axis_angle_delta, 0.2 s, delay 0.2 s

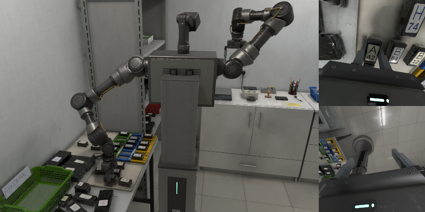R 339 -306 1389, 0 0 -100, 0 -100 0, 110. L -173 386 795, 0 0 -100, 100 -7 0, 37. Base. Camera -1336 -99 1729, 91 15 -37, 16 -99 -1

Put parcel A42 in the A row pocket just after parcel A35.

right position: 0.0 0.0 0.0
left position: 4.8 1.0 4.8; rotation: -0.26 0.95 0.14 0.1; gripper: 3.4
base: 0.0 0.0 0.0
